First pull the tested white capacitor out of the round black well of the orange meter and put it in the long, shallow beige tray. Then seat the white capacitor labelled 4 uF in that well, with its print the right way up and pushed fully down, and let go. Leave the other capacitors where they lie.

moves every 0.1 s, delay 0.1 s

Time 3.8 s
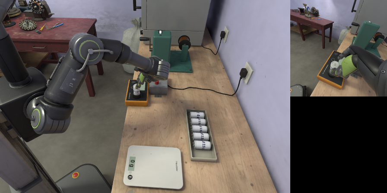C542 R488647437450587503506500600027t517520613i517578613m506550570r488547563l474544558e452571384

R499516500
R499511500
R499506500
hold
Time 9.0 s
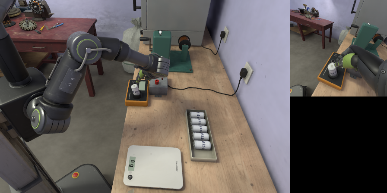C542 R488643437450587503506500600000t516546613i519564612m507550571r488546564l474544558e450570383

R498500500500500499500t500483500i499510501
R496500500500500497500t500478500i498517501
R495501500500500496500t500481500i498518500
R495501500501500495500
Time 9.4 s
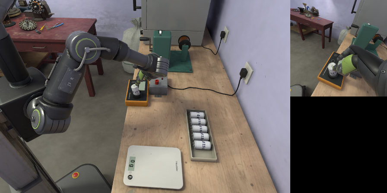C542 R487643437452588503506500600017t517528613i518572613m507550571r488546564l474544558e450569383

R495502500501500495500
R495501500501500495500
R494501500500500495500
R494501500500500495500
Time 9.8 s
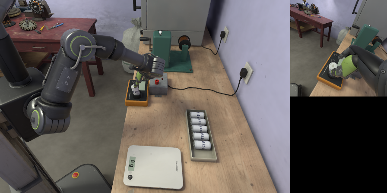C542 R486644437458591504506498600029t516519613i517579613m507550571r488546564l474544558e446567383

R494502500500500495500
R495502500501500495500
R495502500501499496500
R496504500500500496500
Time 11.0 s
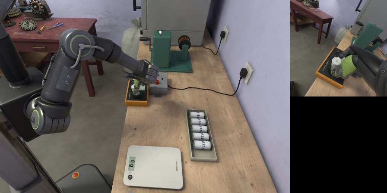C542 R485654438468595505506497600030t516518613i517579613m507550571r488546564l474544558e445568384

hold
hold
Rt500504500i500495500
Rt500505500i501494500
Rt500505500i501494500
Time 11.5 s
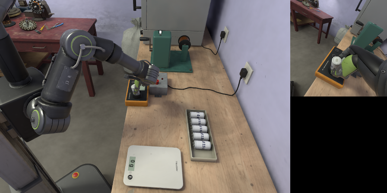C542 R485655438468595505506497600026t516520613i518575613m507550571r488546564l474544558e445568385

Rt500504500i501494499
Rt500504500i501494499
Rt500501500i500498500
Rt500506499i500497500m500500499r500500499l500500499
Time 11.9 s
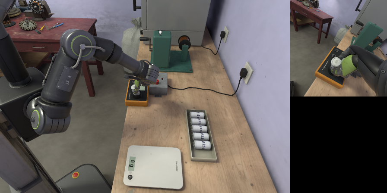C542 R485655438468595505506497600020t516522613i519567613m507550571r488546564l474544558e445568385

Rt501509498i500495499m500500497r500500498l501500498
R499499500500500501500t501510498i501493499
R500497500500500503500m500500497r500500498l501500498
R502494501500500507500t501508499i501492499m500500497r500500498l500500498
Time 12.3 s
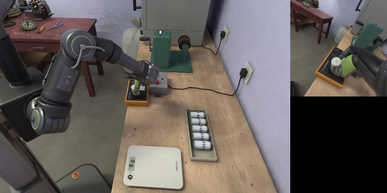C542 R485654438467594505506497600019t516524613i518568613m507550568r488546562l475544556e446568385

R505490501499500511500r500500498l500500498
R506486500498500512500m500500497r500500498l500500498
R504482500498500510500
R502479500499500507500m500500498r500500498
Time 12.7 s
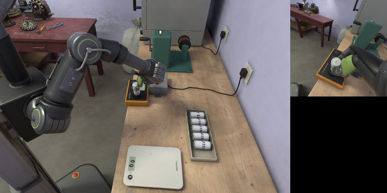C542 R487650438454589503506500600019t516523613i518567613m507550564r488546559l475544554e450571385

R500480500
R499485500
R498492500i501494499m500500499r500501498l500501499
hold
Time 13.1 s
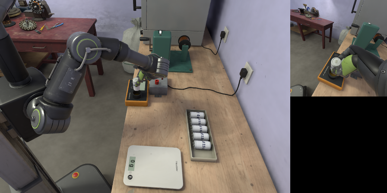C542 R487643438450587503506500600019t516523613i519567613m507550563r488546558l475544553e450570384

R499499500
hold
hold
R503500494500500498500
R509501487499500495500
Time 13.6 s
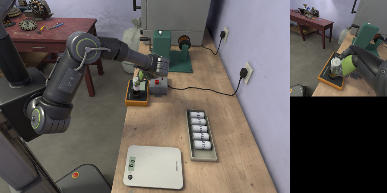C542 R488643438450587503506500600019t516523614i519567613m507550562r488547557l475545552e450570384

R518502476499500491500e502495491
R525503468498501488500e503494489
R529504462498501485500e503494488
R531505459497500484500t502509498e503495489
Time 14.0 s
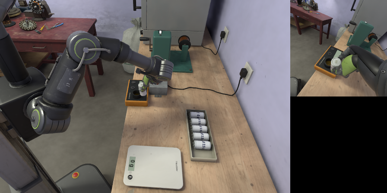C542 R496645427462593501507501600019t516523614i519566613m507550562r488547557l474545552e451568381

R531505459497500484500
R532505459497501484500
R531505459497501484500
R532505459497501484500
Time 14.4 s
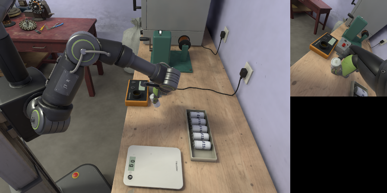C542 R511647410484599498508503600020t517522613i519566613m507550562r488547557l474545552e452567376

R532506459497500484500e509499483
R531506459498500484500
R531505459498501484500
R531505459497501483500
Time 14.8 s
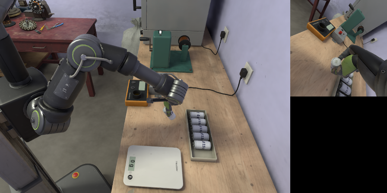C542 R525650393506600496509504599020t517522613i519566613m507550562r488547557l474545552e456566370

R532506459497501483500
R532506459497501484500
R532506459497501484500e514505474
R532506459497501484500
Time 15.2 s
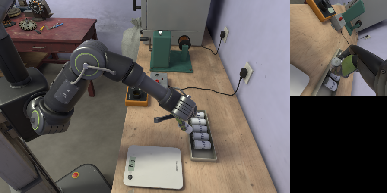C542 R539653376528596492512505599020t517522613i519566613m507550562r488547557l474545552e461567362

R530506461498501484500
R528505464498501485500
R521503473498500489500
R513502482498500492500
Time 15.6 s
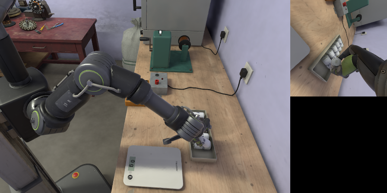C542 R552655361547588489514505599020t517522613i519566613m507550562r488547557l474545552e466571352

R506500492
R502499497
hold
hold
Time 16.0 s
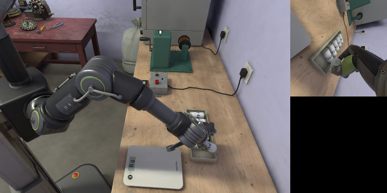C542 R555656357551585488514506599020t517522613i519566613m507550562r488547557l474545552e468572348

hold
R497502501500500496500e497499489
R496506501500500493500
R494511501500500491500
R495515501500500492500e500502482
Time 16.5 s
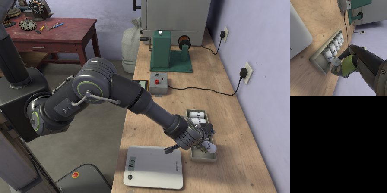C542 R554658357556582488515505599020t517522613i519566613m507550562r488547557l474545552e467572345

R496517501500500495500e504505491
R498517501e507508496
R499514501
R499511500
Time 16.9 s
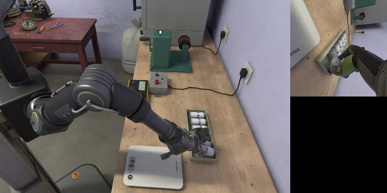C542 R554665357561578488515504599020t517522613i519566613m507550562r488547556l474545552e468574340

R499507500
R499504501
R499501501
hold
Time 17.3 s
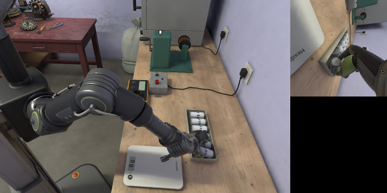C542 R554668357561578488515504599020t517522613i519566613m507550562r488547557l474545552e469576339

hold
Rt501505500i500498500
R499498500t501500500i500501500
Rt500499500
R499497501t500498499i500502500
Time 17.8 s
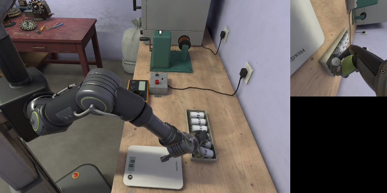C542 R554668357561578488515504599021t517521614i519567613m507550562r488547557l474545552e469576339

R499494500i500503500
R498491499t500498500i500505501
R498486498t500493500i498515500m500500503r500499502l500500501
R498482498t499493500i497516500m500500505r500498503l500500503
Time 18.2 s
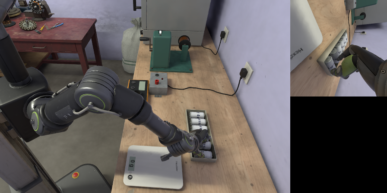C542 R553665357561578488515504599025t517519613i519569613m507550562r488547557l474545552e469575339

R499482498t499497500m500499504r500499505l500499502
R499486499t499501500i499504500m500499503r500500504l500500501
Rt500504500m500499503l500500501
R499497500m500500502r500500502l500500504
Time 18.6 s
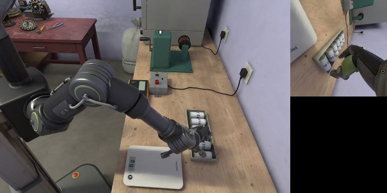C542 R553659356561578488515504599035t516515613i517582613m507549568r488546562l474544554e466572342

Rm500500502r500500502
Rm500501501
Rm500501501
R499499503501502500500t500495500i500506499
R500499508502506501500t500489500i500511498
